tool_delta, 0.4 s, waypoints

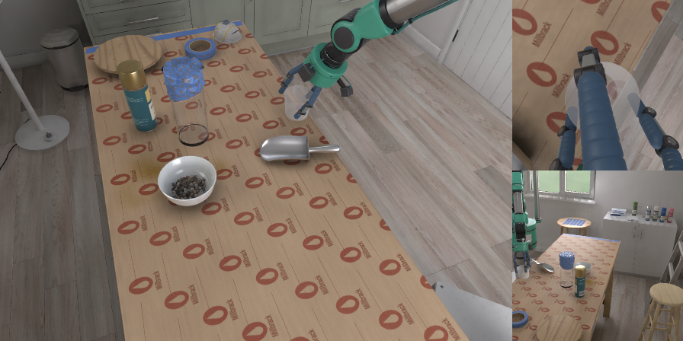R 126 697 871, -34 90 28, -3 -31 95, 87. Camera 748, 1 76 65, 100 -1 0

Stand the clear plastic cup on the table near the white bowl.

R500500501500500500487
